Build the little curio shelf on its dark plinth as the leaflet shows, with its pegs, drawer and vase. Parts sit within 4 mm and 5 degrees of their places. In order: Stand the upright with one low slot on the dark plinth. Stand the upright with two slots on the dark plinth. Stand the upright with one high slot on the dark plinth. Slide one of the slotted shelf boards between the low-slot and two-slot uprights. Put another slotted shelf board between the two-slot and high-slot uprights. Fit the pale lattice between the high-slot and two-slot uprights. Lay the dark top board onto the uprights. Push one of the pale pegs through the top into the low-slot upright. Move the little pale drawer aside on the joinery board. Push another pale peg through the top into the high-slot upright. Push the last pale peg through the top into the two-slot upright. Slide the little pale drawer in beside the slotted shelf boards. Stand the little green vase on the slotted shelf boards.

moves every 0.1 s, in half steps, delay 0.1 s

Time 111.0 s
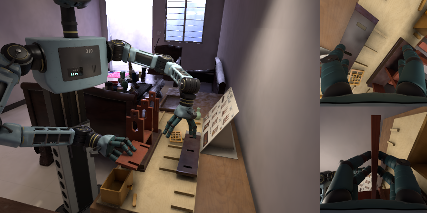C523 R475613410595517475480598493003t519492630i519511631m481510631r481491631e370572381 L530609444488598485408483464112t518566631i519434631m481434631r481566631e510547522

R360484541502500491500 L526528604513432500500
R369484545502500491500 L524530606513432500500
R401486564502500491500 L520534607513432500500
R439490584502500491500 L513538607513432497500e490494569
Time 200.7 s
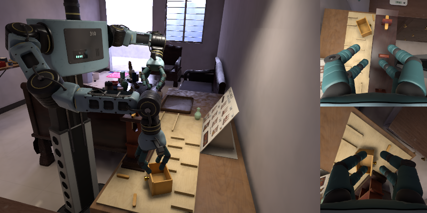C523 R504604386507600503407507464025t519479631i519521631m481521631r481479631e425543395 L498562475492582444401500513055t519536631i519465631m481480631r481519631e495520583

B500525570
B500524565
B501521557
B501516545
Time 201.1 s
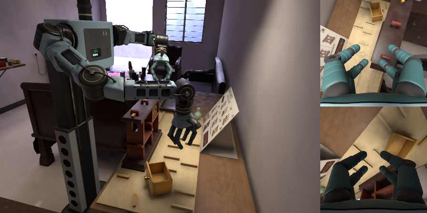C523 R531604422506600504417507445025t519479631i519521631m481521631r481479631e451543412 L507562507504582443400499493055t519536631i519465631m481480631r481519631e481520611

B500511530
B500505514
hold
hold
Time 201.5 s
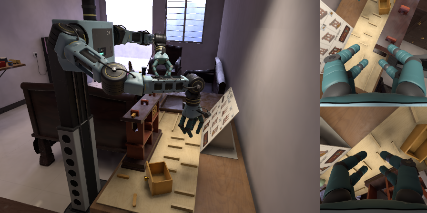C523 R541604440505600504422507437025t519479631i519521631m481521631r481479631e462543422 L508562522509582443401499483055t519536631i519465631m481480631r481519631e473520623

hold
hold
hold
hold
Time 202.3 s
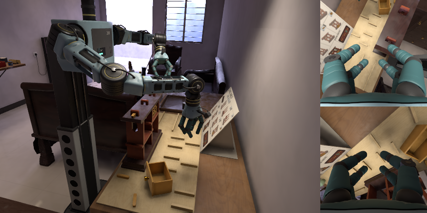C523 R540604439505600504422507437025t519479631i519521631m481521631r481479631e462543422 L508562521509582444401500483055t519536631i519465631m481480631r481519631e473520623

R505478522513488485500
R511460540523480472500
R515446548532472461500
R513434544535470451500
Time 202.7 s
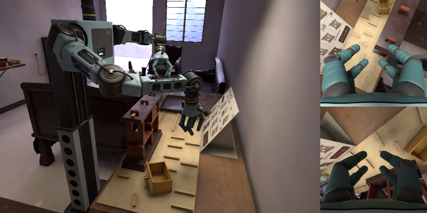C523 R542601442513599511427517434025t519479631i519521631m481521631r481479631e460544420 L508562521509582444401499483055t519536631i519465631m481480631r481519631e473520623

R510428526532472446500
R501430498526478444500
R494440472521484443500
R485468443513492446500
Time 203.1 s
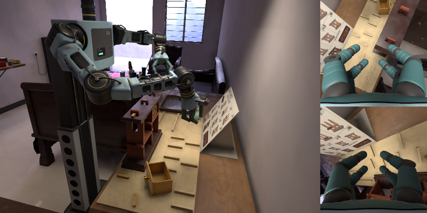C523 R545589448537587532448548429025t519479631i519521631m481521631r481479631e450549411 L508562521509582444401499483055t519536631i519465631m481480631r481519631e473520623

R476498418507502451500e402518446
R469528402500510459500e400514451
R464546395496516463500
R461552396491520467500
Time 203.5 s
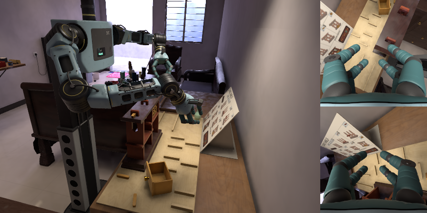C523 R542587437560571537466564431025t519479631i519521631m481521631r481479631e434552401 L508562521509582444401500483055t519536631i519465631m481480631r481519631e473520623

R459550402487522469500
R457544408484524469500
R453536412482524472500
R450530422479520475500
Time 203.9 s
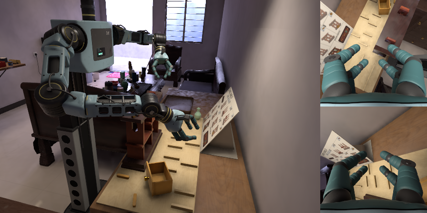C523 R536595419576560525470566431025t519479631i519521631m481521631r481479631e418553397 L508562521509582444401500483055t519536631i519465631m481480631r481519631e473520623

R447528436477518481500
R445528447476516485500
R444530454475516487500
R437534463474514491500
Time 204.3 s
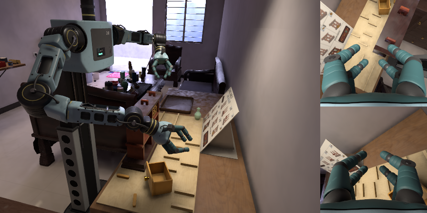C523 R528600406585552509470561426025t519479631i519521631m481521631r481479631e406554397 L508562521509582444401500483055t519536631i519465631m481480631r481519631e473520623

R426540470470512496500
R418544479469510500500
R411550486468508505500
R403556498467504509500
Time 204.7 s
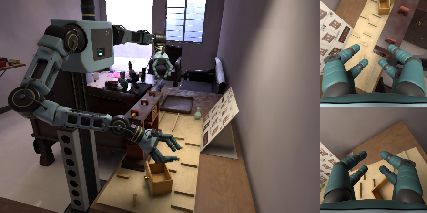C523 R517606400587549495468549419025t519479631i519521631m481521631r481479631e394560403 L508562521509582444401500483055t519536631i519465631m481480631r481519631e473520623

R396560513466500513500e422518563
R389564528466496516500e420510566
R384564537468494517500e421502567
R384560547472490518500
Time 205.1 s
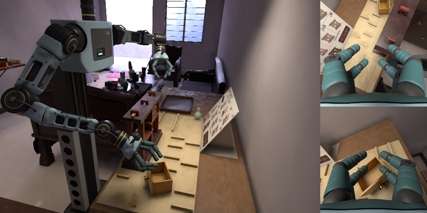C523 R499616401584552484465530411025t519479631i519521631m481521631r481479631e380564414 L508562521509582444401500483055t519536631i519465631m481480631r481519631e473520623

R382556555475486521500
R382554561477484522500
R387552562479484522500
R406542552483486517500
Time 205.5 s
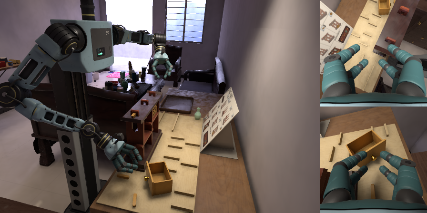C523 R479627410579559481469511406025t519479631i519521631m481521631r481479631e367561424 L508562521509582444401500483055t519536631i519465631m481480631r481519631e473520623

R429530540489488514500
R457518524492492509500e480486512
Re492492501
hold
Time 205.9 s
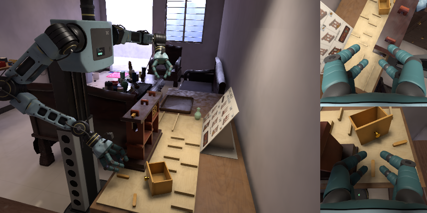C523 R465633417575564482476501403025t519479631i519521631m481521631r481479631e359558431 L508562521509582444401500483055t519536631i519465631m481480631r481519631e473520623

hold
hold
hold
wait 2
R500500500
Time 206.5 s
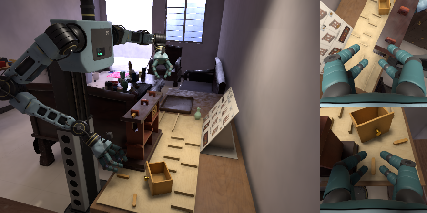C523 R465633418574564482476500403025t519479631i519521631m481521631r481479631e359557431 L508562521509582444401500483055t519536631i519465631m481480631r481519631e473520623

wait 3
R497516500
R497534500
R497548500
R498548499
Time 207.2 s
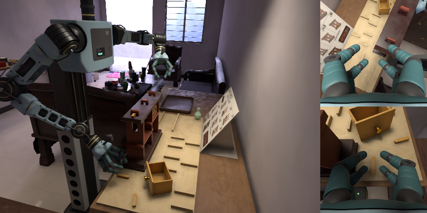C523 R465637418574564482476500403025t519479631i519521631m481521631r481479631e360559432 L508562521509582444401500483055t519536631i519465631m481480631r481519631e473520623

R498542499
R498532499
R497520500
hold
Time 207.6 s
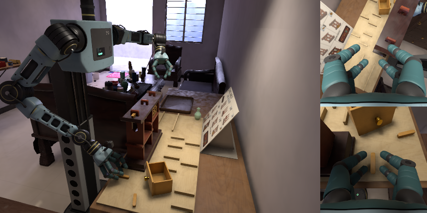C523 R465644417574564482476500403025t519479631i519521631m481521631r481479631e363563435 L508562521509582444401500483055t519536631i519465631m481480631r481519631e473520623

hold
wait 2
Rt500506500i500495500m500496500r500505500
hold
Rt500506500i500494500m500496500r500505500
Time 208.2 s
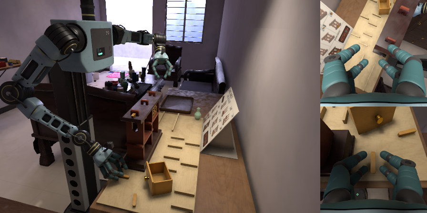C523 R465644418574564482476500403023t519480631i519520631m481521631r481479631e363563436 L508562521509582444401500483055t519536631i519465631m481480631r481519631e473520623

Rt500506500i500494500m500496501r500506500
Rt500506500i500494500m500496501r500506500
Rt500506500i500494500m500495500r500506500
Rt500506500i500494500m500494500r500506500
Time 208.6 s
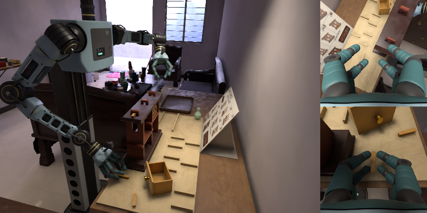C523 R465644418574564482476500403008t519488632i519513631m481516631r481484631e363563436 L508562521509582444401500483055t519536631i519465631m481480631r481519631e473520623

Rt500506500i500494500m500493500r500506500
Ri500494500m500496500r500501500
Rt500503498i500496498m500494497r500506497
Ri500496497
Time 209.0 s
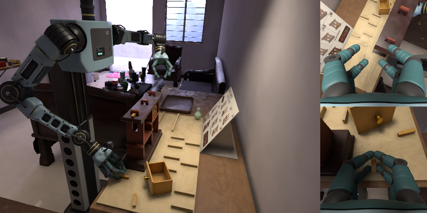C523 R465644417574564482476500403000t519494632i519508632m481513632r481488632e363563436 L508562521509582444401500483055t519536631i519465631m481480631r481519631e473520623

Rm500494497
hold
hold
R500494500
R500484500
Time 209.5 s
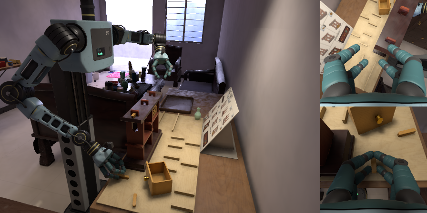C523 R465644417574564482476500403000t519494631i519507631m481513631r481489631e363563436 L508562521509582444401500483055t519536631i519465631m481480631r481519631e473520623

R501468498
R507456495498498499500
R522444482494498498500
R544434469488496495500e509488451
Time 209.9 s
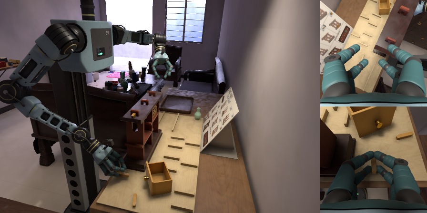C523 R465640417574564482476500403000t519494631i519507631m481513631r481489631e362561434 L508562521509582444401500483055t519536631i519465631m481480631r481519631e473520623

R567424454482494493500
R583418447479492493500
R593414444478490492500
R596412447479490493500
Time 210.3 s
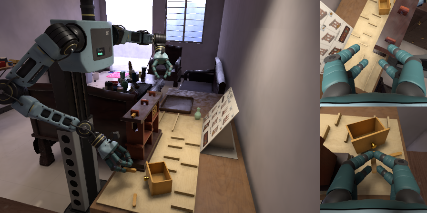C523 R475628410577561479479492403000t519494631i519507631m481513631r481489631e365559424 L508562521509582444401500483055t519536631i519465631m481480631r481519631e473520623

R598410451481490495500e566486417
R598408459484490494500e574478413
R598410472487486497500e578470414
R594414487490484500500e582464420
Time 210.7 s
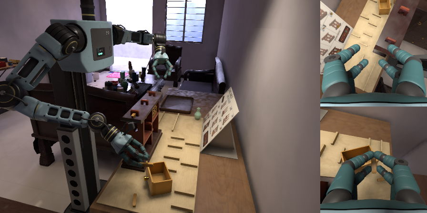C523 R492613402580556477485481403000t519494631i519507631m481513631r481489631e376558410 L508562521509582444401500483055t519536631i519465631m481480631r481519631e473520623

R587418504495480503500e582458425
R579422524499478504500
R565426543502474507500t500502499
R553430562505470507500
